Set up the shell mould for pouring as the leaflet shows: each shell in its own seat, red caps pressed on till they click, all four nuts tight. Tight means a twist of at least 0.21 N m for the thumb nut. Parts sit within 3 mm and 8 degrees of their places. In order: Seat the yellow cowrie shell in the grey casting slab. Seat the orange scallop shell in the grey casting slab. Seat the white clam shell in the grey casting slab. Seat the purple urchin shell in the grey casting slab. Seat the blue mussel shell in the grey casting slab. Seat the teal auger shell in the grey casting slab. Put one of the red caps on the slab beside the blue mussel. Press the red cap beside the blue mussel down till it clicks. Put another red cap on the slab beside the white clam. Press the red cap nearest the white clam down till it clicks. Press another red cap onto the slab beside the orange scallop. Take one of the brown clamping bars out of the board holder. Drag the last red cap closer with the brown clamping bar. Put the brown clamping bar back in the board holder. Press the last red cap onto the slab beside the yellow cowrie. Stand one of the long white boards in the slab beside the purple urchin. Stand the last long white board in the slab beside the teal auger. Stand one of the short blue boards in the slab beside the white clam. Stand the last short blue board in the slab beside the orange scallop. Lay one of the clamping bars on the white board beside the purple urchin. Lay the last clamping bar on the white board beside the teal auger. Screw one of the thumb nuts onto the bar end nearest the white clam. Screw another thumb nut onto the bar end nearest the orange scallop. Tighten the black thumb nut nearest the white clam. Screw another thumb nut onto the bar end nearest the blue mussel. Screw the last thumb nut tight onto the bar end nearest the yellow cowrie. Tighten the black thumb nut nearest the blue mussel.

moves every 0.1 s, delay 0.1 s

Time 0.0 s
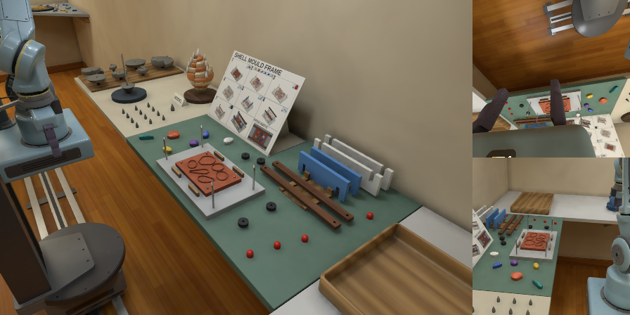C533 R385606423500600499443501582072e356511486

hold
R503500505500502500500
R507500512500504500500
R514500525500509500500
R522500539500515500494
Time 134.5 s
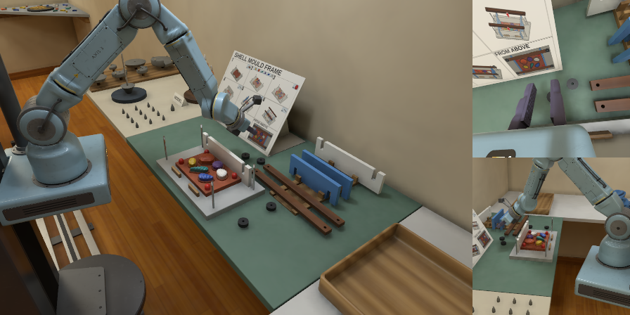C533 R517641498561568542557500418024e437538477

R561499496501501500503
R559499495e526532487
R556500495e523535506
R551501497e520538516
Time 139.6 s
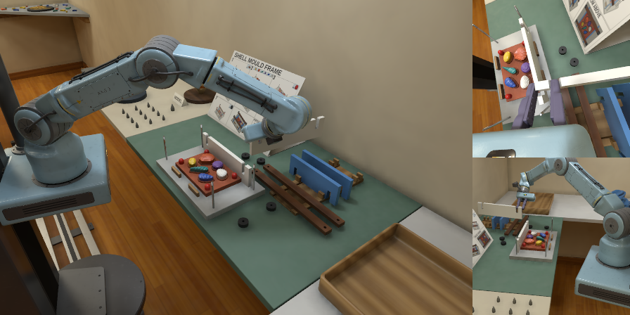C533 R512626463462568563585500552021e455562438

R469501477500462500500
R469500476500461500500
R468500475499460500500
R467500474499458500500
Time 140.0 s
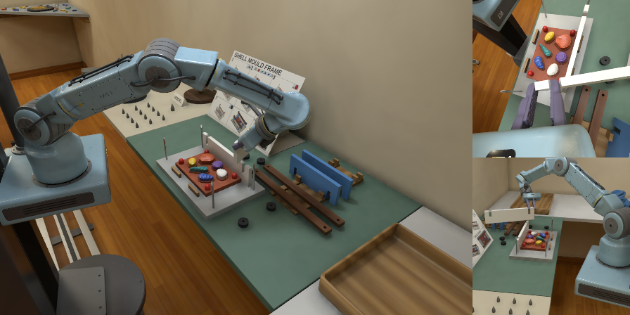C533 R498626453433568531543500590021e455563437

R467502473500457500500
R469504473500457500500
R471514474499458500500
R473525476499460500500
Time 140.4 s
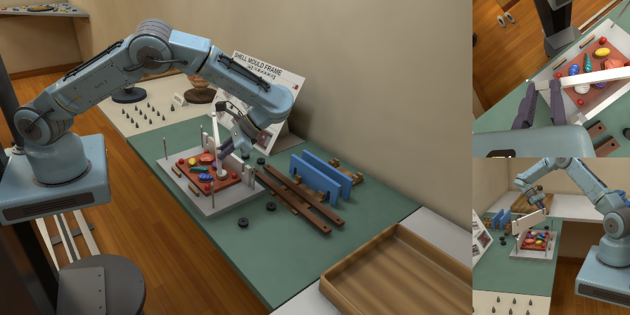C533 R484628442428568485480501598021e451554440

R480527481500469501500
R487521488501480500500
R494513494501489500500
hold
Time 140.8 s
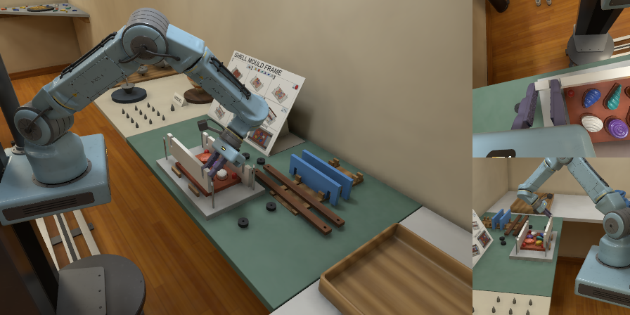C533 R476638435440567457443502582021e448549442

hold
R500500500
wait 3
R499500499
hold
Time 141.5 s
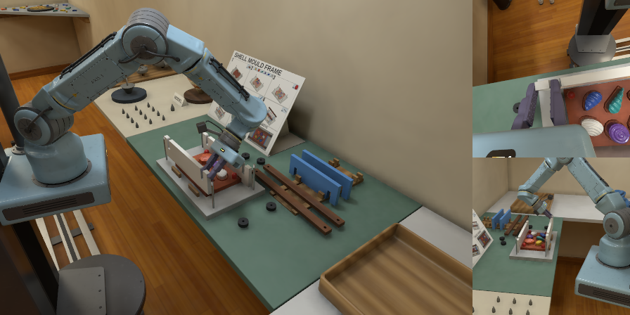C533 R476638435440567456442502582021e448549442

R500500500
hold
R500500500501500501500
R499501500
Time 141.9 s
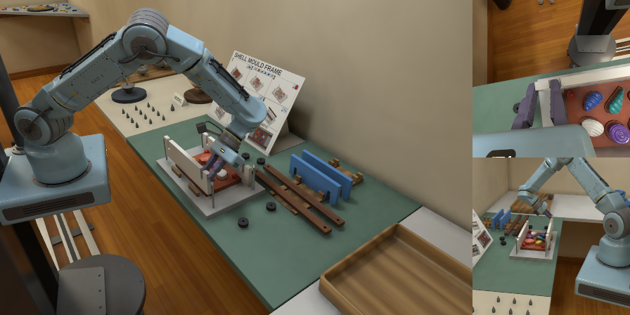C533 R476639434440567456442502582021e448549442

R498503501500500501500
R498506502
R499511501501499501500
R500513500
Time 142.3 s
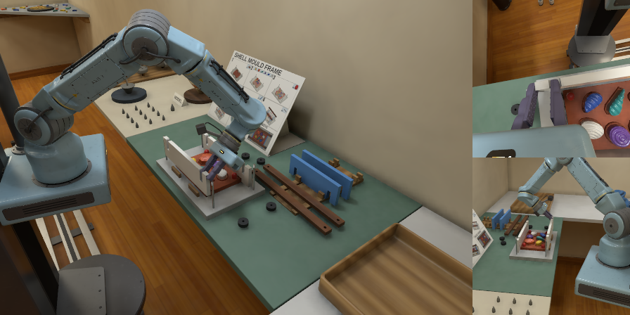C533 R475640435440567456442501581021e448550442

R500511500
R500507500
R500504500
R500503501
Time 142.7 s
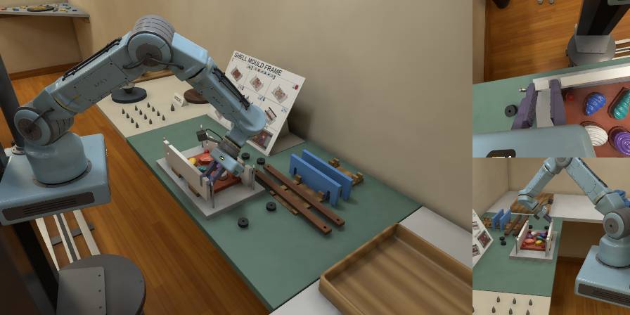C533 R475645435439567457441499581021e450552441

R501504501
R501505501
R500505500
R500507500
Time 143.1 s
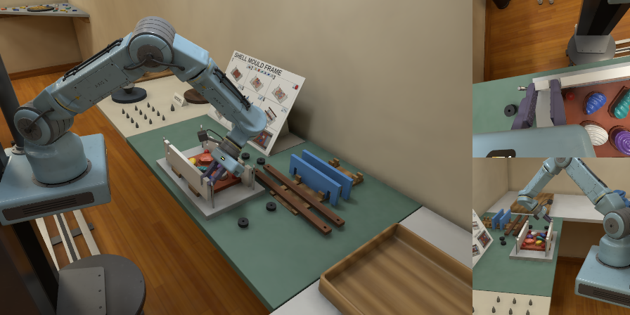C533 R476645435439566456441500581021e451553442

R499509500e502505495
R499511500e503506494
R497511499
R497510499
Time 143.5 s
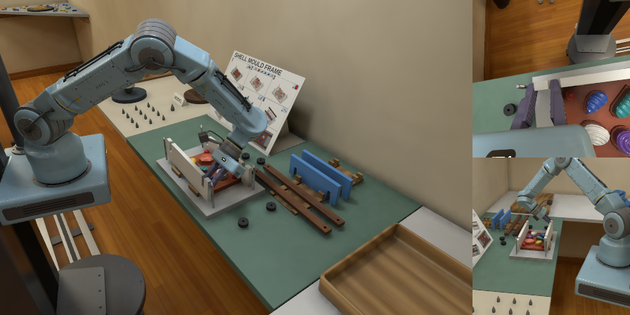C533 R476646435439566456442500581022e451554441

R498503499
hold
hold
R499501500499500501510
R499501500499500501503
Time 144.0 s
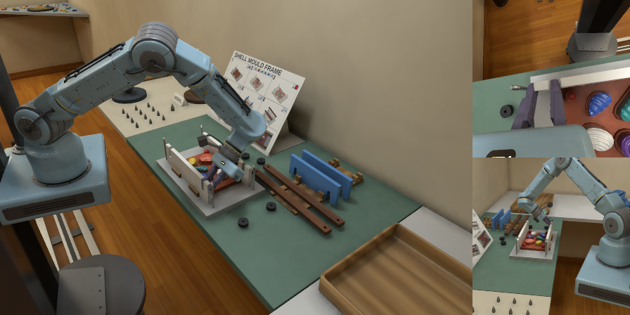C533 R476649435440567457442500581021e452555440

R500498500
R502493501
R504485503
R505475503
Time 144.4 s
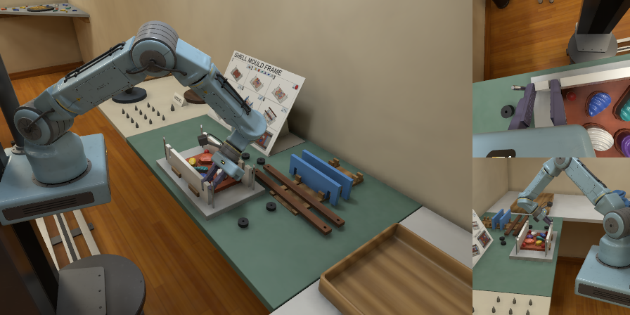C533 R476648435439566456442500581024e452555441

R508472502501497500500
R516480503502491499500
R528491504504483499500
R543498505506474499500
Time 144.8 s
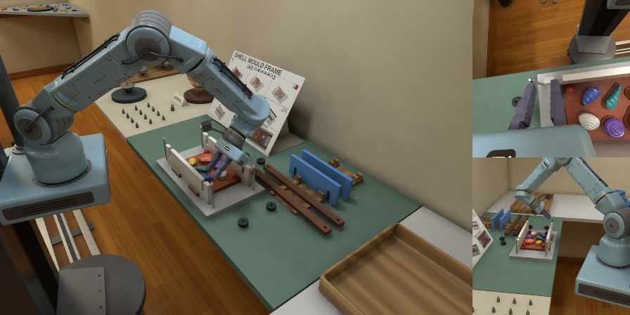C533 R480638437443567454437500578024e449550444

R552501507507468499500e508512511
R557502509508465499500e509514509
R558502509509464498497e508512506
R558502509509464498500e507511503
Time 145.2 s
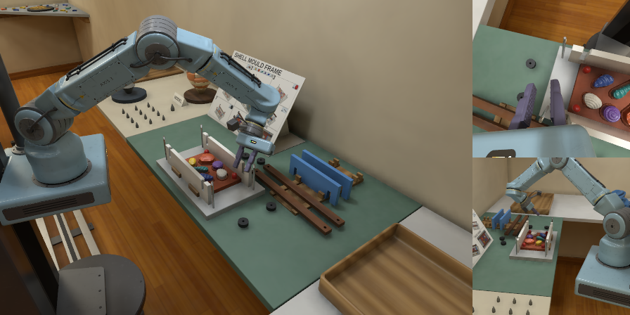C533 R501637440467573441410494542024e452555449

R558501509508464498500e507513500
R558502511508464498500e507515496
R557502511509465498500
R555501510509466497500
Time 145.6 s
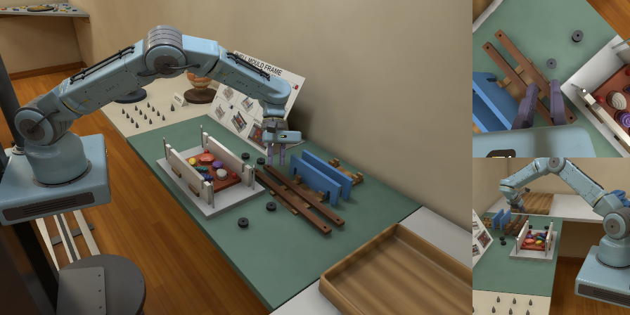C533 R526638444501581442401493489021e456561450

R548501509507471497497
R535500507505479498500
R521501504503487499500
R508501501502494499500
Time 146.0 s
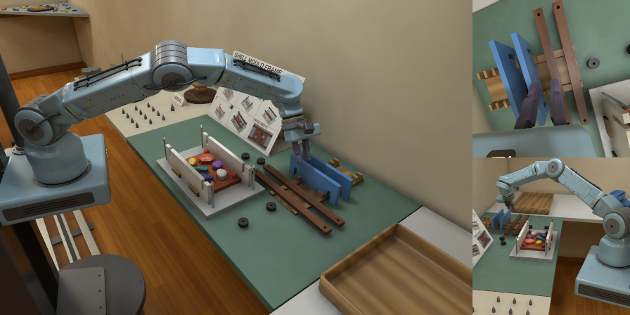C533 R546638448525586456414498449018e459568448

hold
R500500500
hold
hold
hold
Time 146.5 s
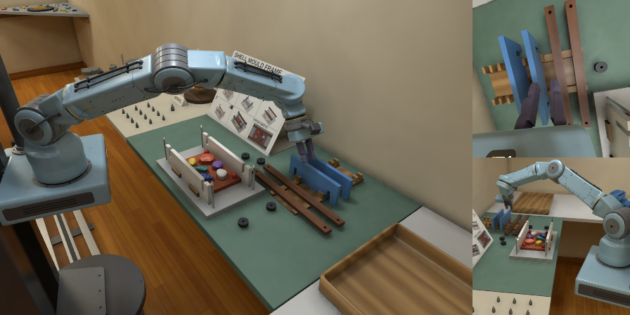C533 R549638449528587459417500444018e459569447

R505505503
R510511506
R514518508
R515519508
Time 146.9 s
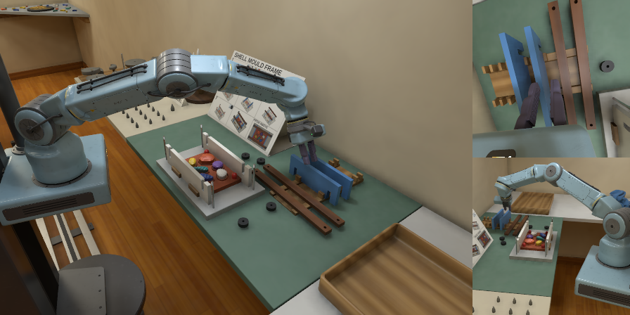C533 R551641450528587459417500444018e461573449

R511520507
R505518503
R501515500
R500512500
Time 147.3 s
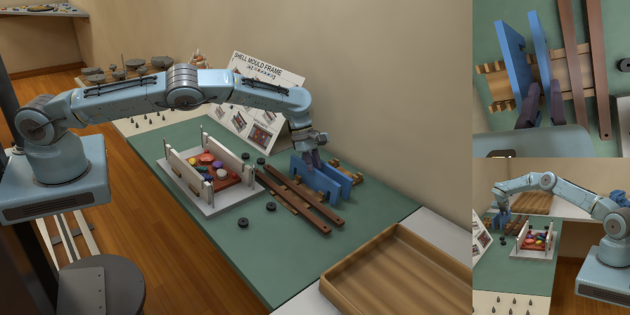C533 R555649453528587459417500444018e464583454

R500506500
hold
hold
R500500500500500500482
